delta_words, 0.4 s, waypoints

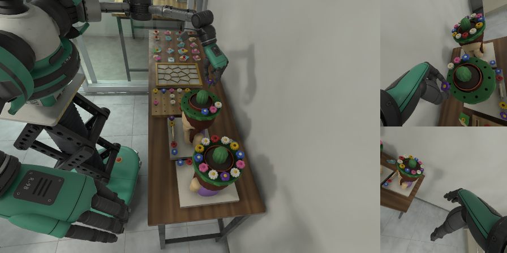R -137 359 104, 0 100 0, 100 0 -6, 96, tips 15 -12 123, 21 106 124, 4 106 125, -13 107 122, -28 104 102. L 130 498 648, -2 100 -1, -68 -1 73, 12, tips 15 -27 124, 15 -63 125, 6 -45 63, -10 -42 56, -22 -42 51. Base. Camera 814, 7 77 63, 100 -10 0

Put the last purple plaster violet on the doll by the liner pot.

R right 0 tipaway 0 L right 38 down 19 near 47 tipright 1 close 12t501486496i502513496r500500500l500500501 B500500500
